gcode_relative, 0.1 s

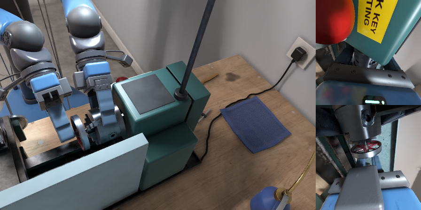R 745 -9 199, 88 4 -48, 48 -1 88, 22. L 744 77 199, 82 -14 -56, 57 0 82, 81. Camera 1053 -46 682, -48 41 -78, 50 85 14

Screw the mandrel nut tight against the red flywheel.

T1 G91 G1 X-0.3 Y1.1 Z-0.1 A0.2 B-3.9 C-0.2 S22.1
T2 G91 G1 X0.0 Y0.0 Z0.0 A0.0 B0.0 C0.0 S71.8
